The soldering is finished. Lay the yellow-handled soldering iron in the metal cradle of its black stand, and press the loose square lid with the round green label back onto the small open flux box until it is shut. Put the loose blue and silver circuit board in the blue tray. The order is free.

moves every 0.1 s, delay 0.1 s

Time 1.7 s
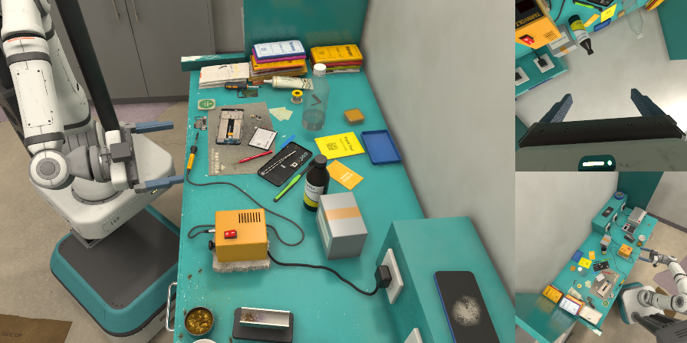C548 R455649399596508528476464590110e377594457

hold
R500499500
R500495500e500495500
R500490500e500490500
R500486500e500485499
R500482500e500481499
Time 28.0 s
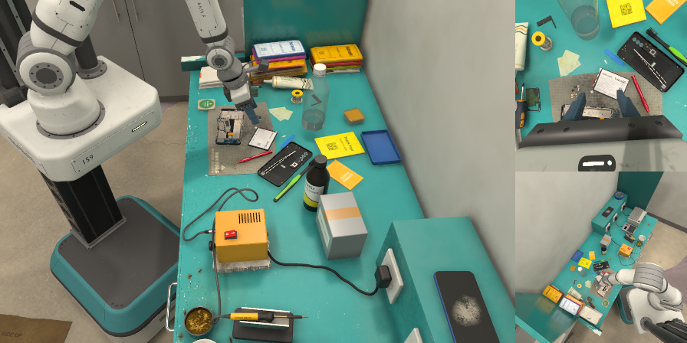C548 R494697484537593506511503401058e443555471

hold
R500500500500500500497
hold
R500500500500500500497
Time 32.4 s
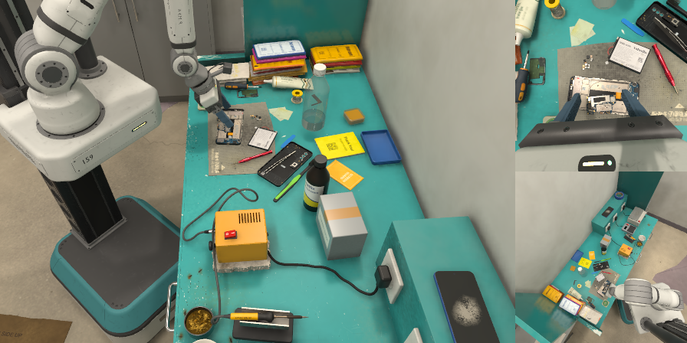C548 R474707493547588507514500401080e443562487

R499504501
hold
hold
R501505500
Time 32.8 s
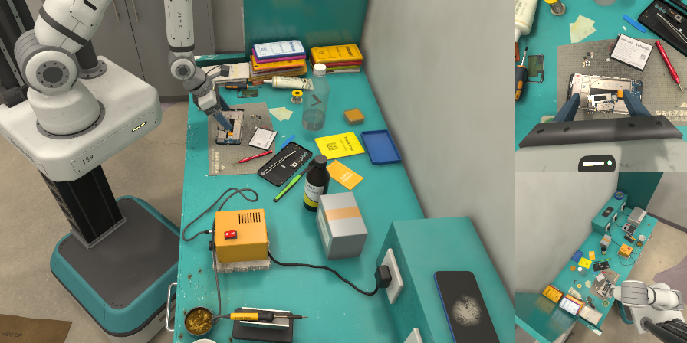C548 R473709494548588507514500401080e445565489

R501510500
R501512500
R500510500
R500507500
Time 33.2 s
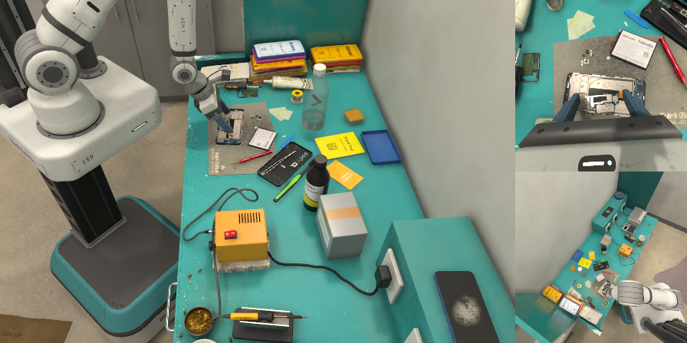C548 R473713494548588507514500401080e447568491

R500504500
R500502500
hold
R500501500500501501500
hold
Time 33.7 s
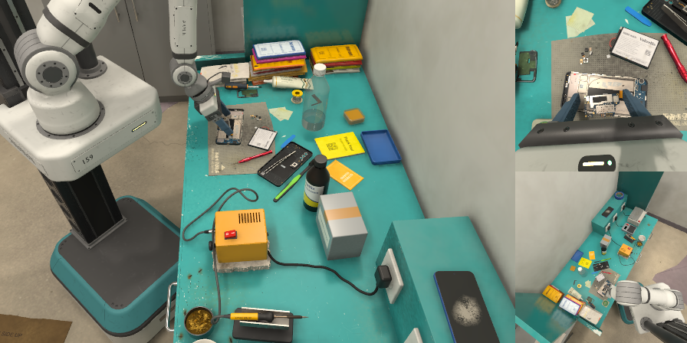C548 R474714494548587507514500401080e449570492

hold
R500501500500500500484
hold
hold
hold
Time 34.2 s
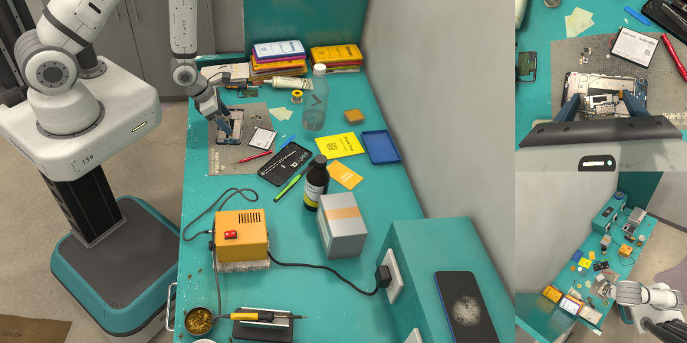C548 R474714494548588506513500401074e448570492

hold
hold
hold
R500501500500500500496
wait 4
R505492498
R511482494
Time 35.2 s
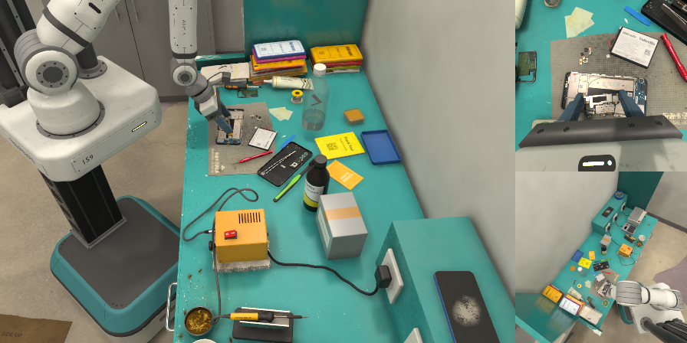C548 R474714494548588506513500401067e448570492

R521474487
R531472482500500499500
R540474478
R544478476499501499500
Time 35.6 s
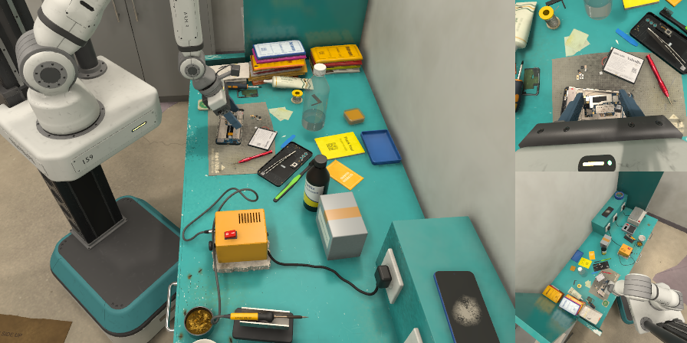C548 R482704489548587506513500401066e445561481

R547482475
R549485476499500499500
R551489477500500498500
R551491479
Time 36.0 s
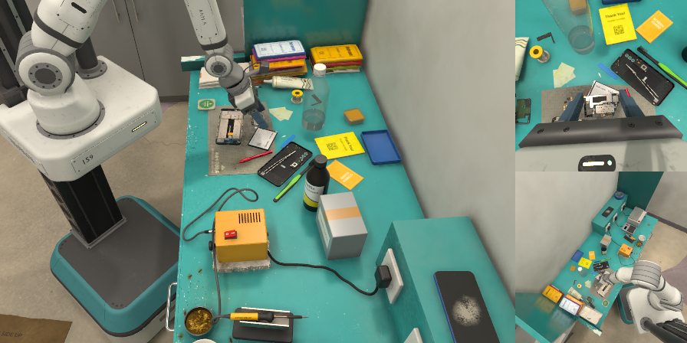C548 R503696478549587505513499401066e446557468

R551494481
R552496482499500499500
R553498483499501498500
R554499485
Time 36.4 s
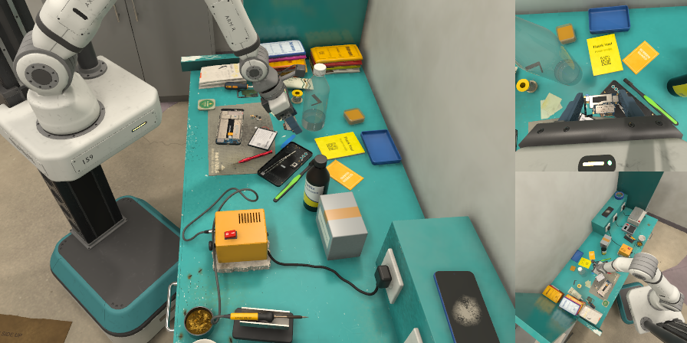C548 R526693470550586505513498401066e452562461

R554501488
R555503490500500499500
R555505493499500498500
R555507496
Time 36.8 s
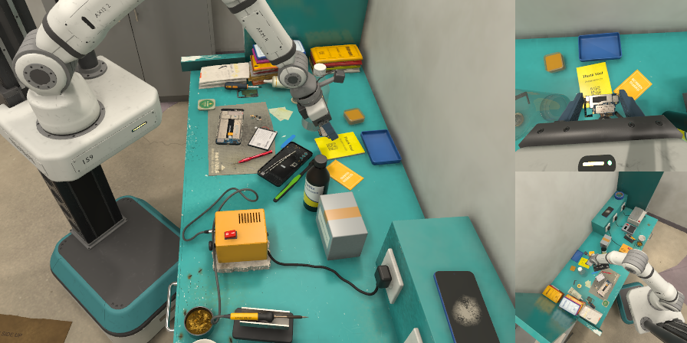C548 R550694464551586505512498401066e461572457

R554510500
R553513504500501498500
R548516509
R541518513
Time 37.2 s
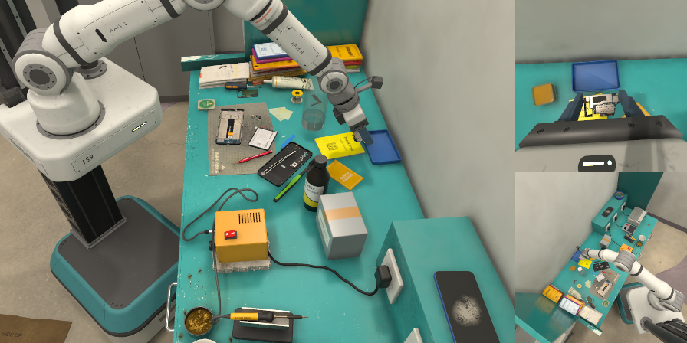C548 R574698463553585503511497401066e471590457

R530519512
R520519510
R510514507500500499500
R504509504
